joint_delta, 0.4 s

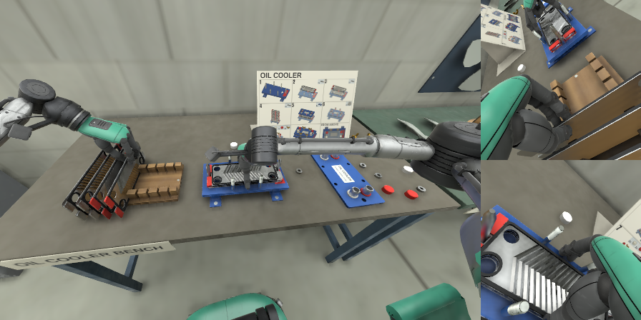R joints 88 53 -91 127 42 -82 84, 471 -128 907, 3 -2 -100, 99 -10 3, 96, tips 15 -9 124, 24 103 125, 6 104 126, -10 41 61, -22 40 55. L joints 72 40 -49 66 101 -94 -75, 563 219 942, 0 -5 -100, 11 99 -5, 0, tips 15 -40 124, 23 -54 125, 5 -54 125, -10 -40 61, -21 -40 55. Torso joints 240. Base. Head -14 37. Camera 140 -21 1295, 69 -19 -70, -24 -97 3

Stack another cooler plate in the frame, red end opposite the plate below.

R521500490505513499504499t500500500i500500500m500500500r500499505l500499505 L464560533612506554502500t502483494i498508497m500509496r500500497l500500497 B500500500
